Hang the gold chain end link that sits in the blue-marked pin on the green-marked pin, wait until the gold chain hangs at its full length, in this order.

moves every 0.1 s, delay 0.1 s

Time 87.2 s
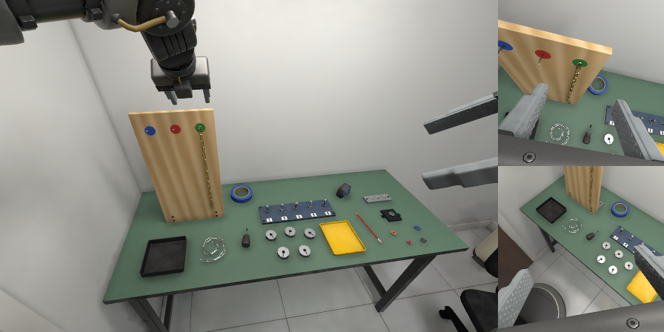C537 R560538309445569546551485585110e649524254 L463547384491574566599499513070e432498289

hold
hold
hold
hold
hold
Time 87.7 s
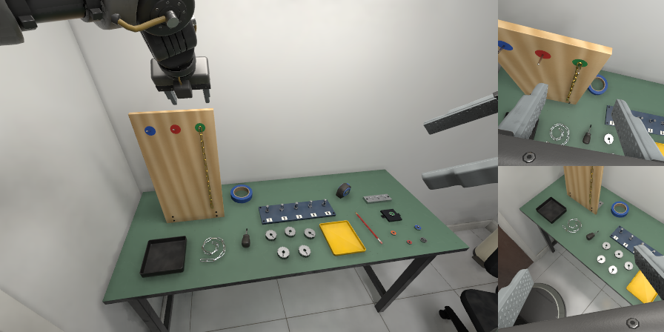C537 R560538309445569546551485585110e649524254 L463547384491574566599499513070e432498289

hold
hold
hold
hold
hold
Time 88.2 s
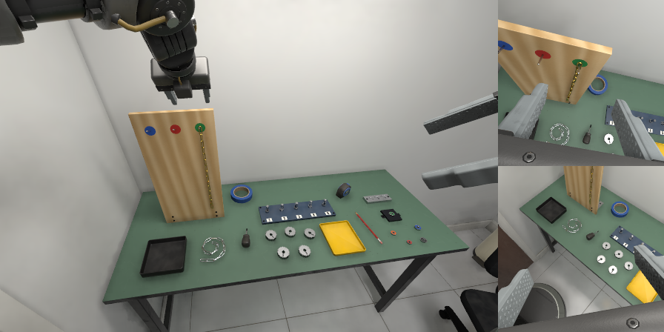C537 R560538309445569546551485585110e649524254 L463547384491574566599499513070e432498289

done
